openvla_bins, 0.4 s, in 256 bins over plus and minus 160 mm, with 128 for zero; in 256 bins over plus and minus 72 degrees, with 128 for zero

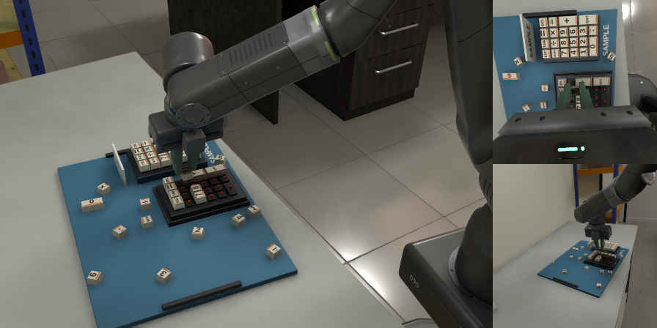R -106 0 1012, -11 63 77, 91 -25 33, 15. Base. Camera 685, -1 -80 -60

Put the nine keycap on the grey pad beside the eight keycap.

133 128 128 128 130 129 27 128 128 128
